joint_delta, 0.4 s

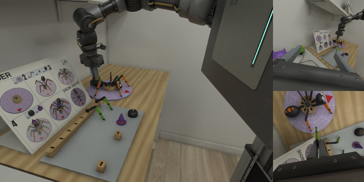R joints 102 33 -132 74 -69 14 58, 582 -431 164, -7 -19 -98, -95 32 0, 5. L joints 17 50 0 107 -54 18 -129, 545 293 305, 51 -85 -15, -86 -51 -4, 110. Torso joints 833. Base. Camera 316 362 485, 5 -90 -44, -100 -8 5

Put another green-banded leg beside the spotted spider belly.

R487616526443535434042495 L500500500499500500499500 T501 B500500500
